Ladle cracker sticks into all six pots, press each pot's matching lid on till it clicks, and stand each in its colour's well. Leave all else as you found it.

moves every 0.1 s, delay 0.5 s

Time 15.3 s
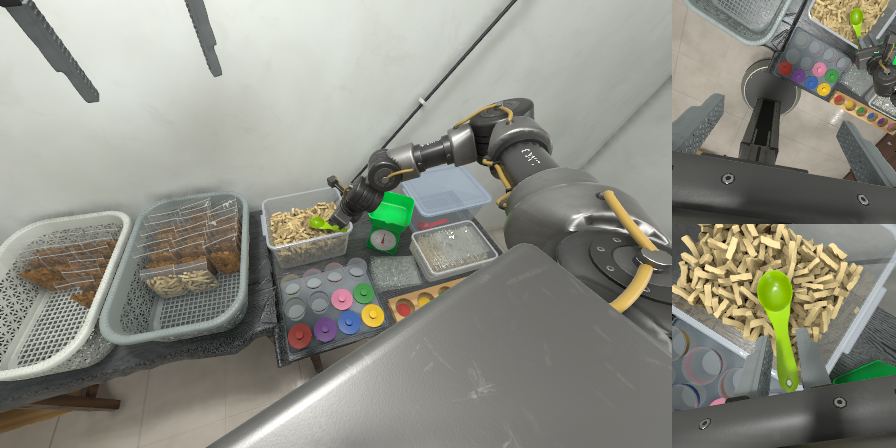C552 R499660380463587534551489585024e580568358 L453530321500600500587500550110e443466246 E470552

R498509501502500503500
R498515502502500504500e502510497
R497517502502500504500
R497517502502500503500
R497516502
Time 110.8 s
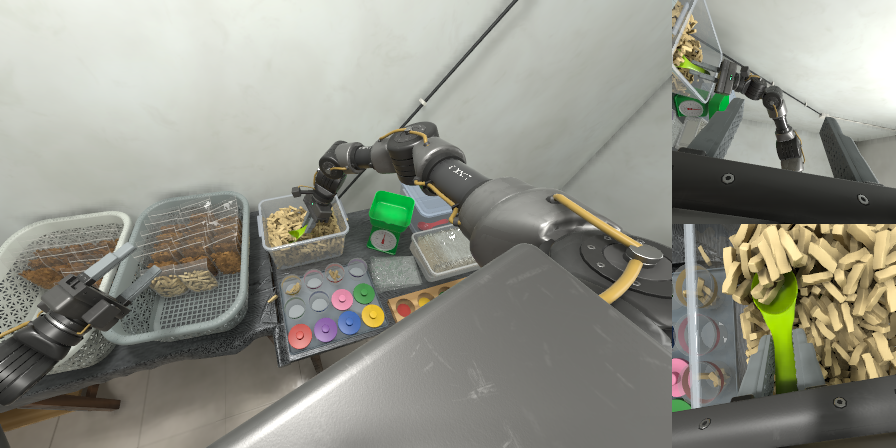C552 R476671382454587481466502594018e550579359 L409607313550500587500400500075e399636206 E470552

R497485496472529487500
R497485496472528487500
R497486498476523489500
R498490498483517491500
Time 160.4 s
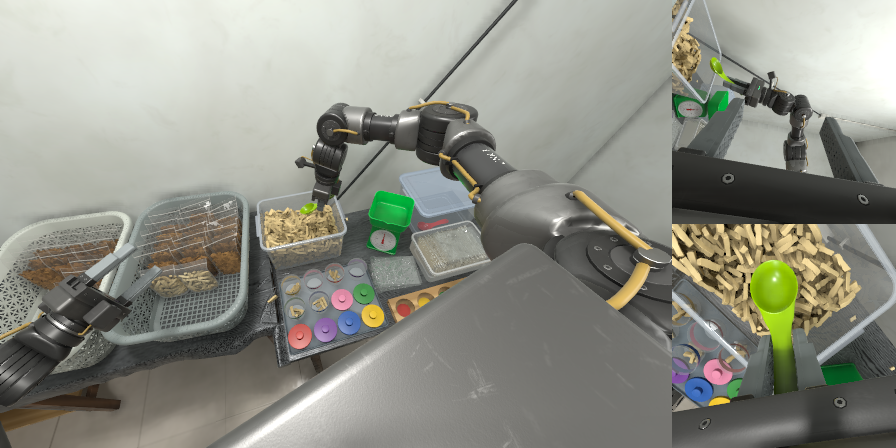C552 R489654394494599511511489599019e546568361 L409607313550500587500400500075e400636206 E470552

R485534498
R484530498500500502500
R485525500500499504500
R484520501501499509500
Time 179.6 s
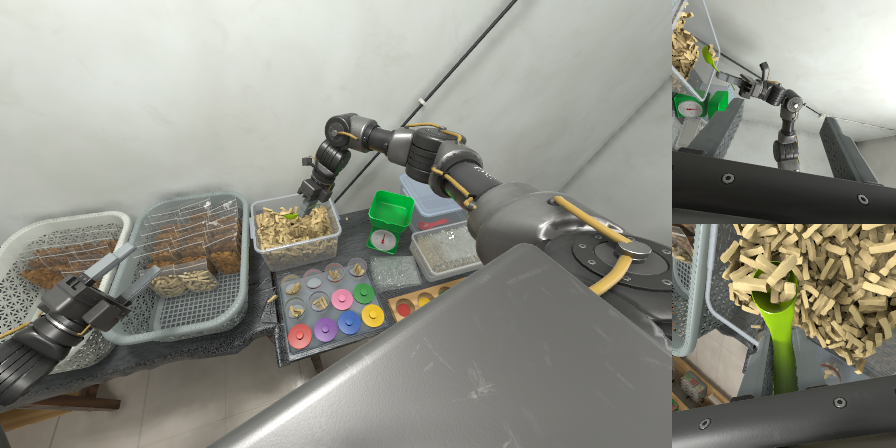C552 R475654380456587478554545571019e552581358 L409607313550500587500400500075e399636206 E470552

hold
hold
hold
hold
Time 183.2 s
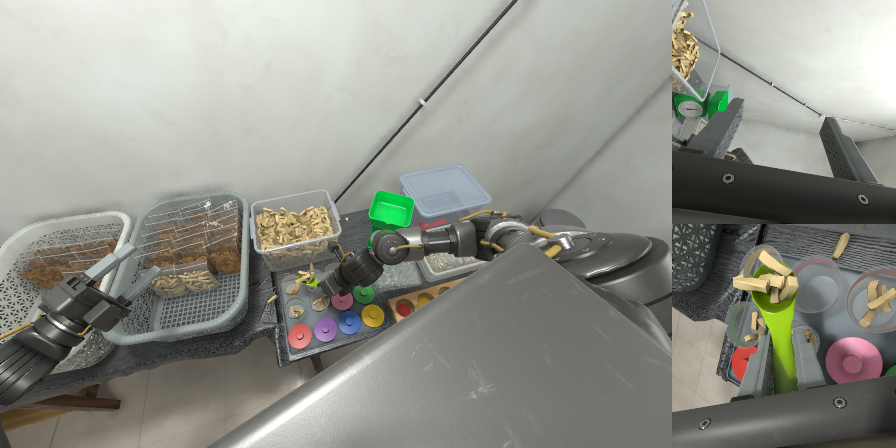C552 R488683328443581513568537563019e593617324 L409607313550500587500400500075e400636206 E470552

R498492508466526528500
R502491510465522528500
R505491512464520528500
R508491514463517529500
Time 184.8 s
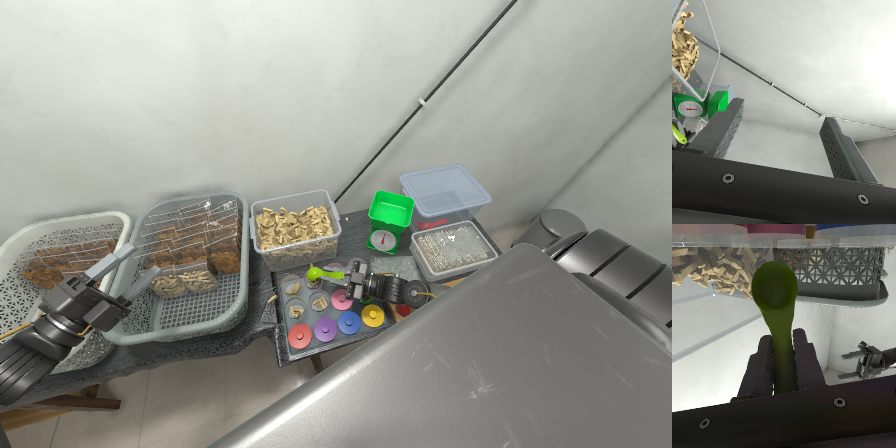C552 R491674340403497525474521406019e598632291 L409607313550500587500400500075e399636206 E470552

R495491495516498487500
R492486493526496478500e520480523
R490484490533494472500
R490483491538492469500
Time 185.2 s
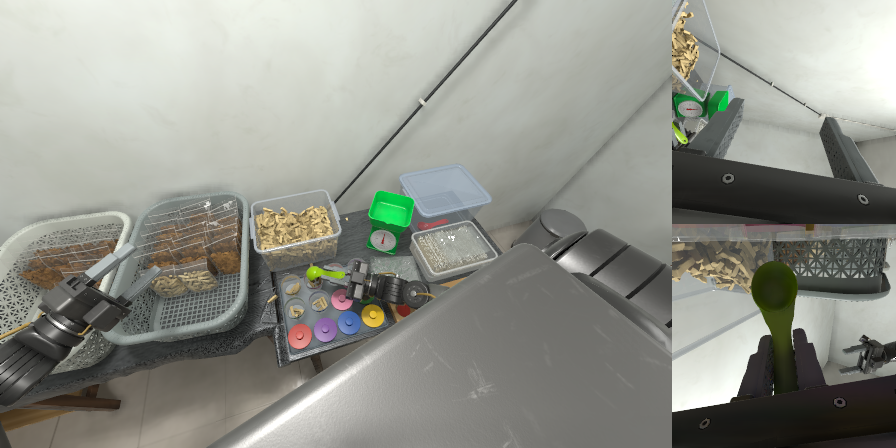C552 R491674339403496526474520406019e598632291 L409607313550500587500400500075e399636206 E470552

R491483493538490470500
R494480498537485471500
R497476504536480472500
R499474509535477472500
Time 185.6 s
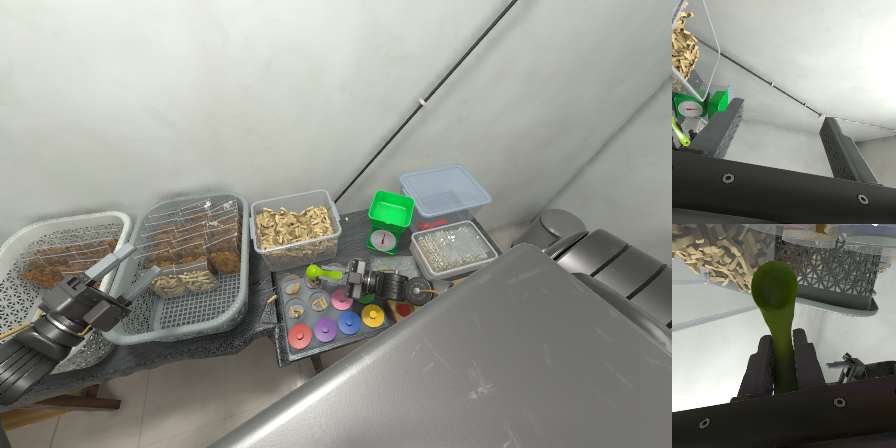C552 R488669337403511523485549414019e605625298 L409607313550500587500400500075e399636206 E470552

R500475512534476473500
R501476515532477473500
R502480520529480472500
R501489532521486471500
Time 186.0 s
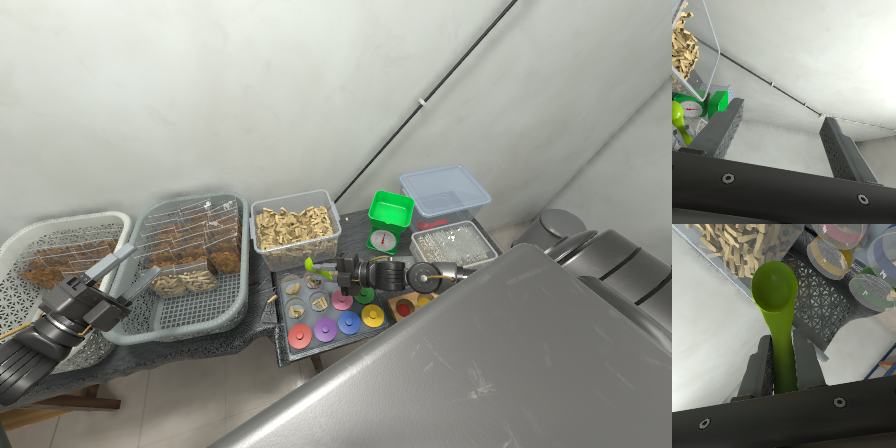C552 R485662335410540520526584452019e607617312 L409607313550500587500400500075e400636206 E470552

R499498544513493470500
R498505553509498469500
R498508554507500469500e425468544
R498508554507501469500e422458539
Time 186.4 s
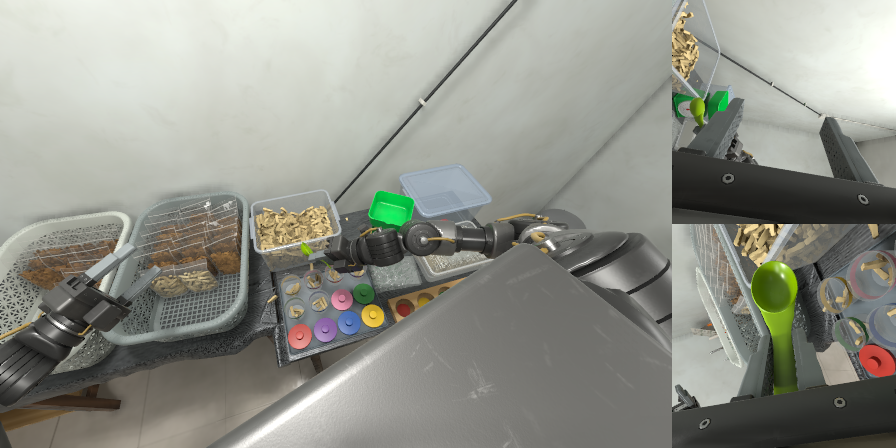C552 R485652340424563518565576507019e601606330 L409607313550500587500400500075e399636206 E470552

R499508551507502470500e425452532
R502511542506502475500e441461520
R507517532504501482500e459473510
R513524519502501490500e484485505
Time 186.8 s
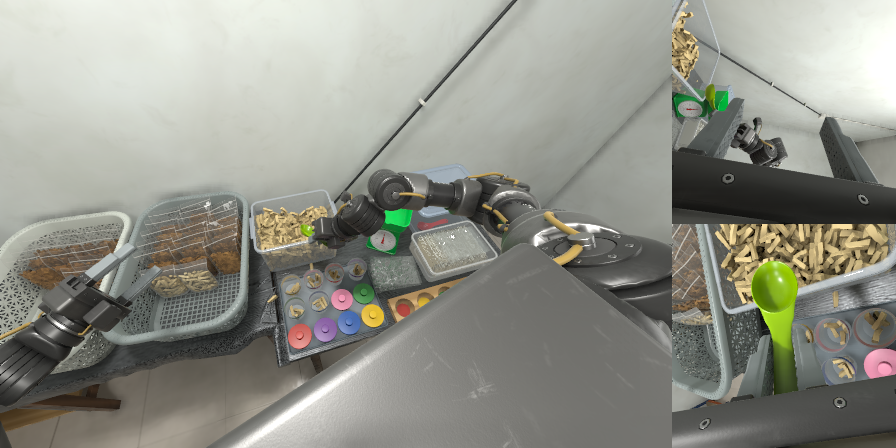C552 R485652360457586527589536528019e576595349 L409607313550500587500400500075e400636205 E470552

R516526510e502497501
R515523504e510505499
R511516502
R509509502
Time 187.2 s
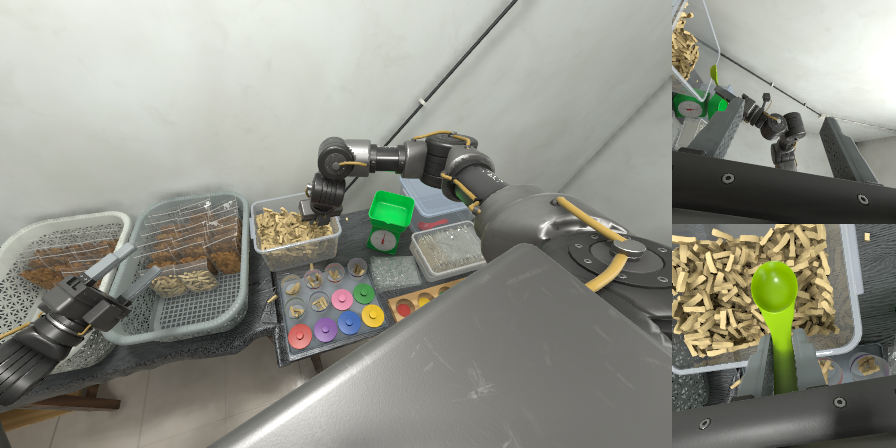C552 R486655377487593534596503529019e554580358 L409607313550500587500400500075e400636206 E470552

R508503502
R510500502
R511500503
R513500504
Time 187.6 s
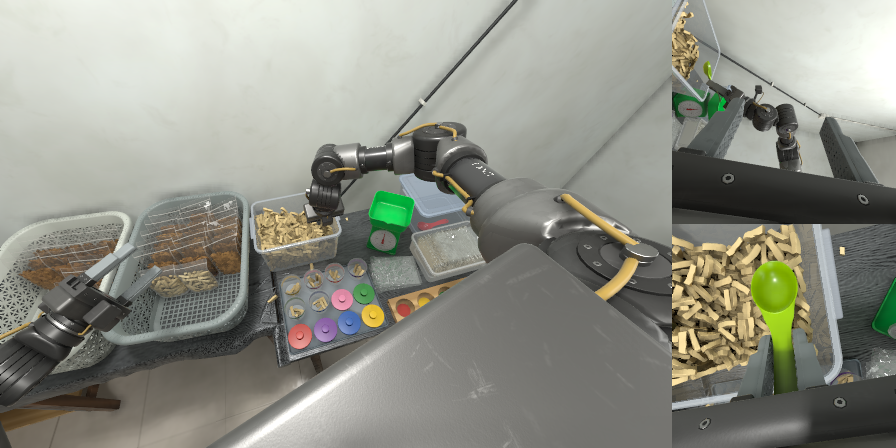C552 R491665381492593535596497528019e554580358 L409607313550500587500400500075e399636206 E470552

R513500504
R515500504
R514500504
R512500503
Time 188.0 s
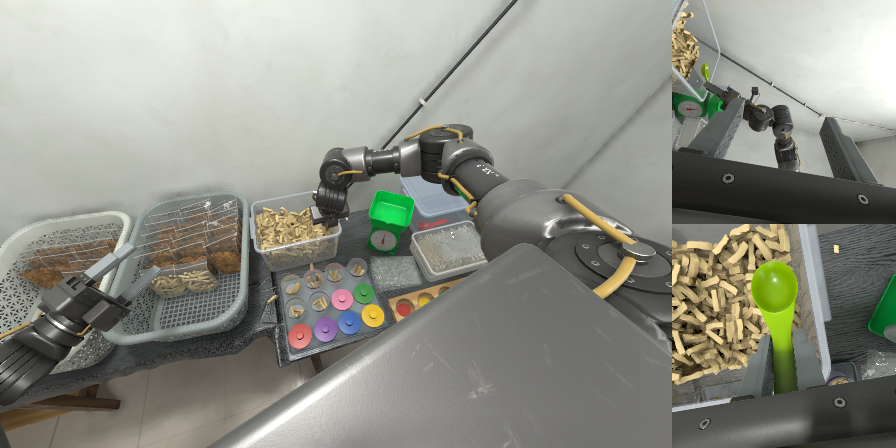C552 R495666382492593535596497528019e559580358 L409607313550500587500400500075e400636206 E470552

R510499502
R500496500
R490491497
R483489496
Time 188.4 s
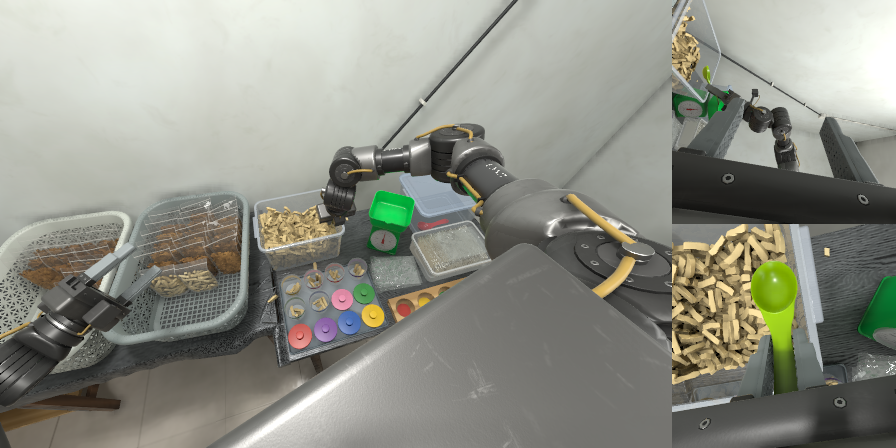C552 R500666383491593535596498529019e564579358 L409607313550500587500400500075e400636206 E470552

R483489495
R489494497
hold
hold
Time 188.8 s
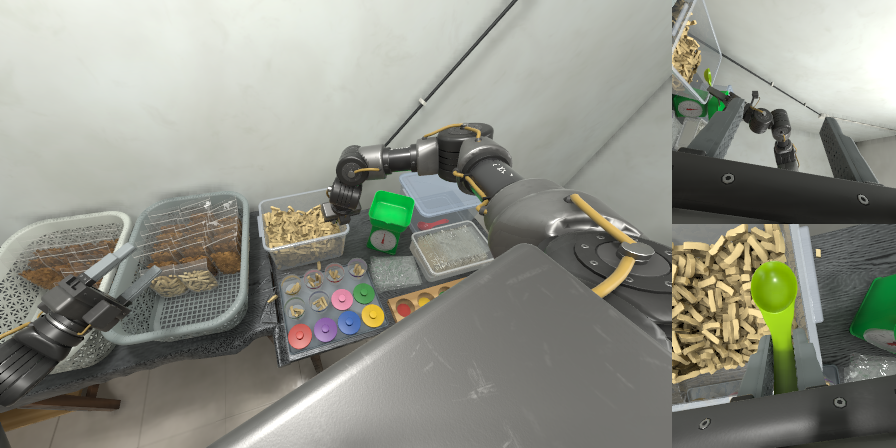C552 R501665384492593535596498528019e564578358 L409607313550500587500400500075e399636206 E470552

hold
hold
R499494498498492499500
R499489497497483498500
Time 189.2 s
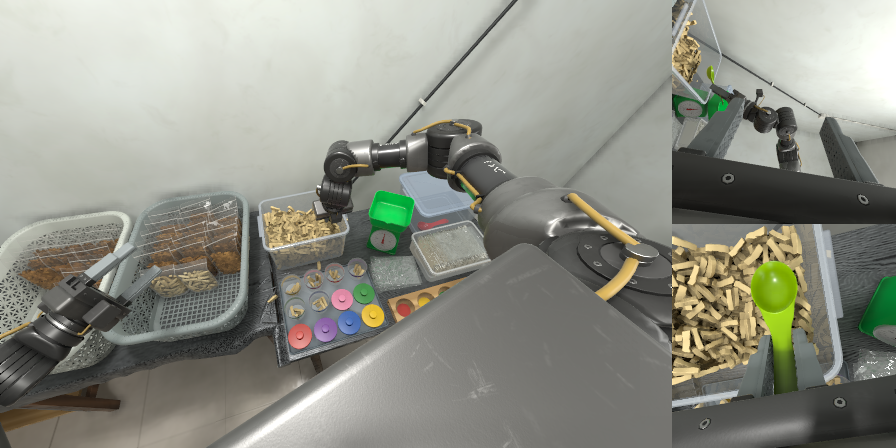C552 R496662382492593535596498528019e560577359 L409607313550500587500400500075e400636206 E470552

R499484498495473498500
R499486498495468500500
R499502498500475508500
R499520497505486516500
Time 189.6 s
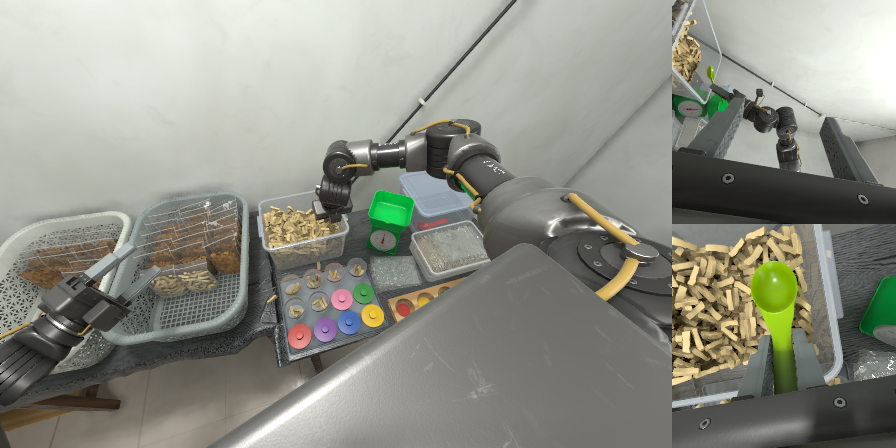C552 R496661382491594534595497532019e560577359 L409607313550500587500400500075e399636206 E470552

R501527497507495517500
R502521499507500514500
R501512500504502508500
R500505500502501504500
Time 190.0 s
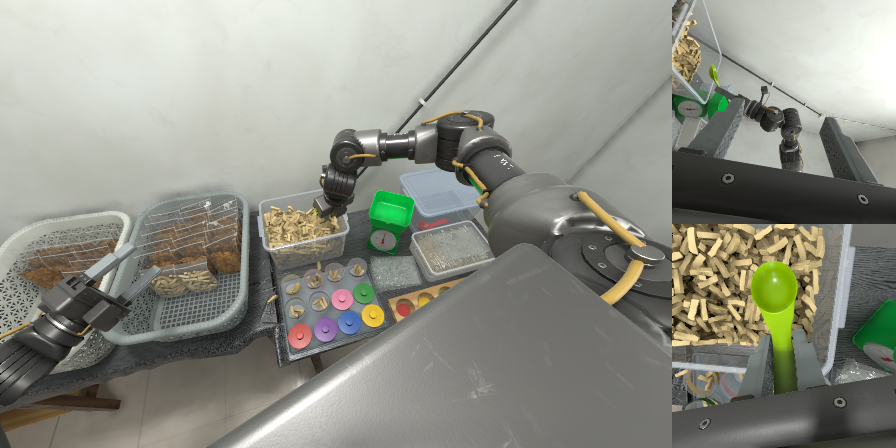C552 R495656382482595525578499562019e568573359 L409607313550500587500400500075e399636206 E470552

R499501500
hold
hold
R501504499498500498500
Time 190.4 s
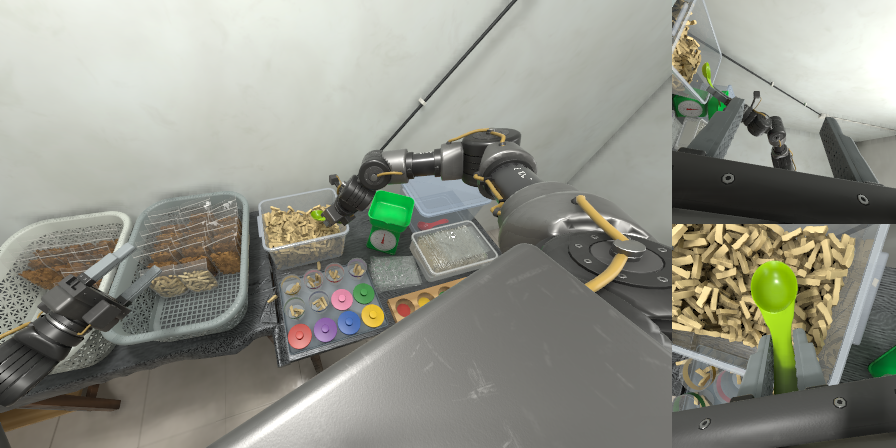C552 R496666381462587530573508568019e581582354 L409607313550500587500400500075e399636206 E470552

R502509499495500495500
R501515498492500492500
R502519498491500490500
R502520498492500490500
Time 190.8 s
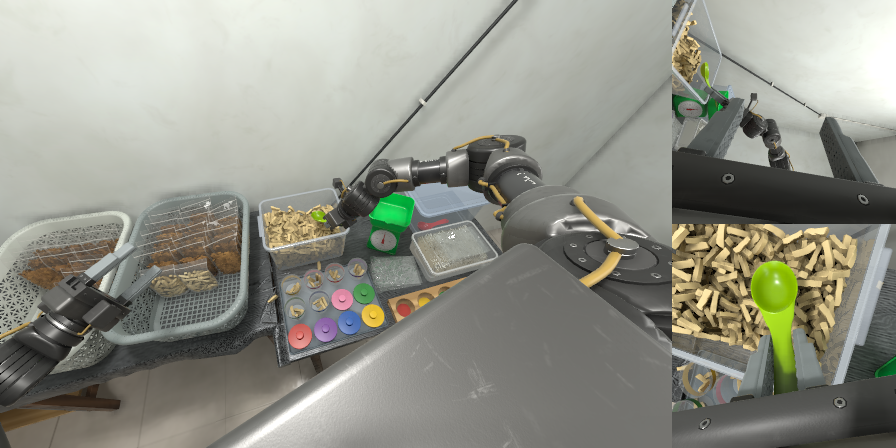C552 R496666381460586531573509568019e582582353 L409607313550500587500400500075e400636206 E470552

R502518499494500493500e477501504
R501513499496500496500
R501509499
hold
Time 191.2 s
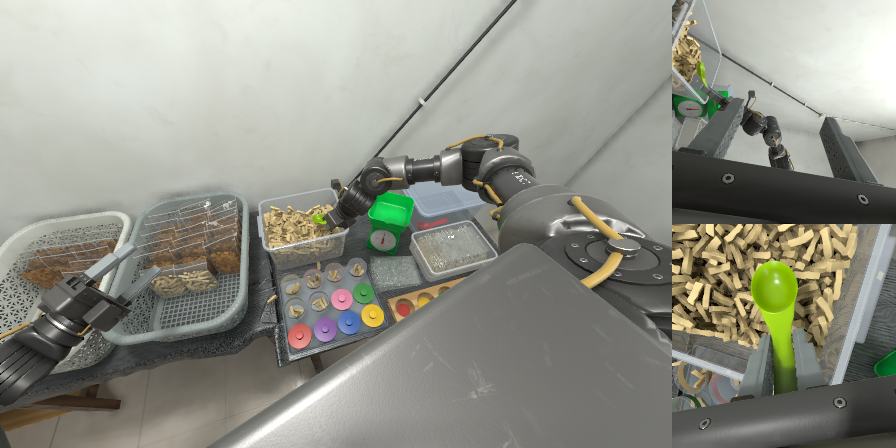C552 R497672380468592523574509567019e575583355 L409607313550500587500400500075e399636206 E470552

hold
hold
hold
hold
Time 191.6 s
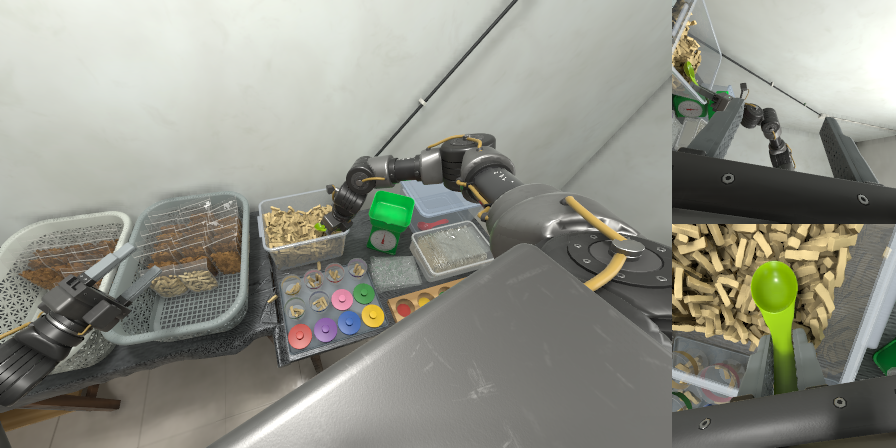C552 R497677380475595517574508567019e569584356 L409607313550500587500400500075e400636206 E470552

hold
R500500500500500500510
R500500500500500500507
hold
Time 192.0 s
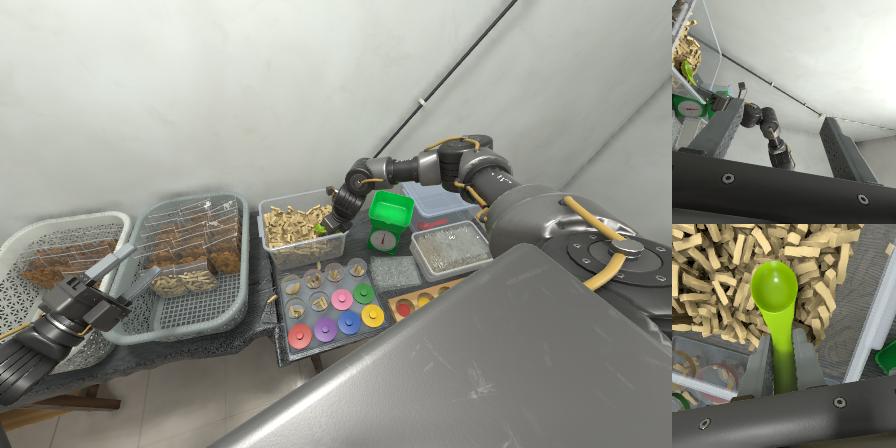C552 R497678380475595517574508567019e569584356 L409607313550500587500400500075e399636206 E470552

hold
R500499500
R500495500
R501488499
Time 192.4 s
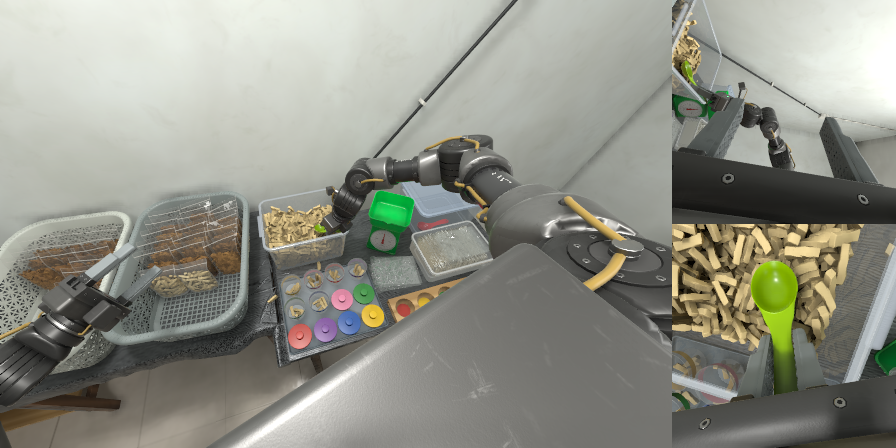C552 R497678380475595517574508567026e569584356 L409607313550500587500400500075e399636206 E470552

R502478499
R503469498
R502461496
R501459491499501499500
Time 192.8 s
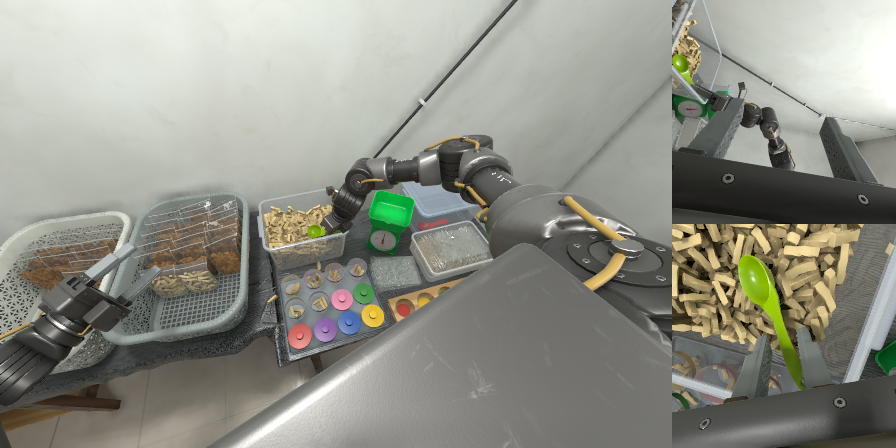C552 R497678380475595517574508567026e569584356 L409607313550500587500400500075e399636206 E470552

R498467479496504496500
R494478466494506493500
R490491454492508490500e465493507
R487499447490510489500e453489507
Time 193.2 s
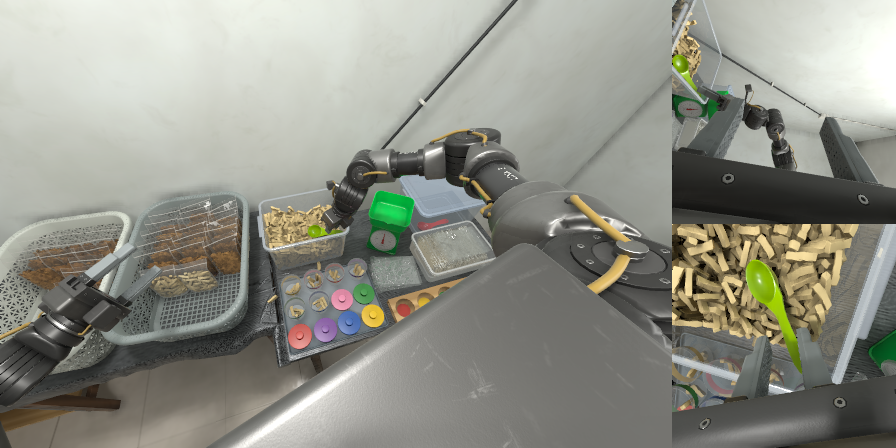C552 R498666379475595517574508566026e572578357 L409607313550500587500400500075e399636206 E470552

R487503445490511489500e447482506
R489502448491510489500e448478504
R493502460493507491500e457482501
R496501474495505494500e472486500
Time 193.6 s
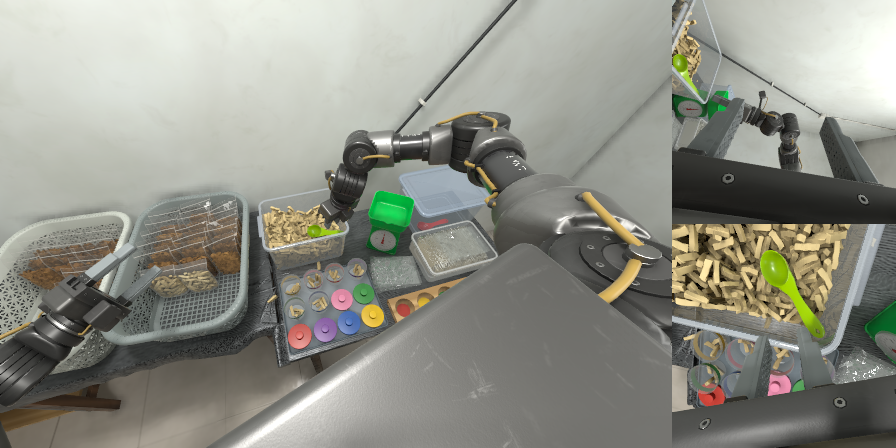C552 R496656369481597514579507562026e565573360 L409607313550500587500400500075e399636206 E470552

R499501487e487491500
hold
hold
hold
